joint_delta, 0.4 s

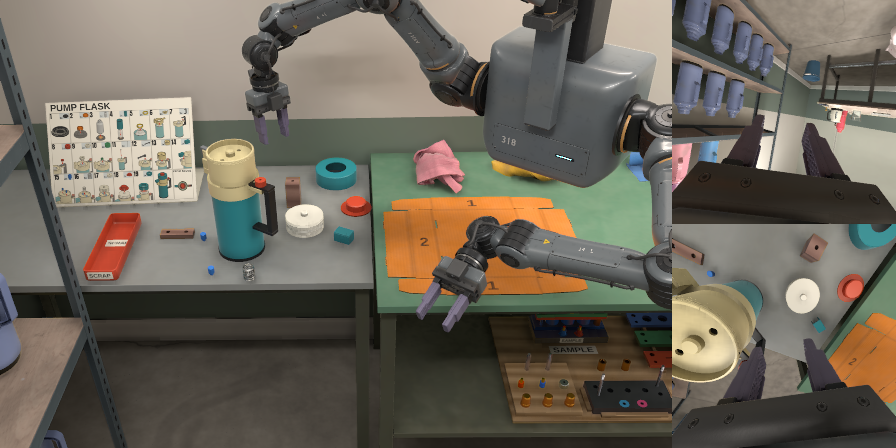R joints 144 9 112 103 51 48 80, 331 -581 1053, -1 10 -99, -96 28 4, 50. L joints 71 28 -98 117 -9 -89 106, 537 20 924, 92 0 -39, 0 100 0, 49. Torso joints 335. Base. Camera 1463 543 1876, -63 -52 -57, -62 78 -3

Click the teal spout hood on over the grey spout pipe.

R420499512613514392349500 L500500499500500500500500
